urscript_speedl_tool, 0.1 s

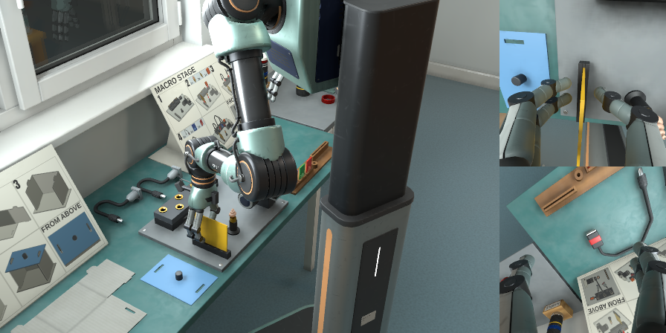R 129 805 1667, 0 100 0, -86 0 -52, 126, tips 0 -75 146, 12 74 147, -12 74 147. L -119 963 1161, -3 100 -8, 53 8 84, 30, tips 0 24 145, 12 -23 146, -12 -22 146. Base. Camera 1744, 0 55 84, 100 0 0

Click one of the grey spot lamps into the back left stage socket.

speedl(in_tool([0.000, 0.000, 0.000, 0.00, 0.00, 0.00]), a=5) # right
rq_move(0) # right
set_thumb([0.000, 0.000, 0.000]) # right
set_index([0.000, 0.000, 0.000]) # right
set_middle([0.000, 0.000, 0.000]) # right
speedl(in_tool([0.002, -0.001, -0.118, 0.00, 0.00, 0.00]), a=5) # left
rq_move(195) # left
set_thumb([0.000, 0.000, 0.000]) # left
set_index([0.000, 0.000, 0.000]) # left
set_middle([0.000, 0.000, 0.000]) # left
set_base([0.000, 0.000, 0.00])
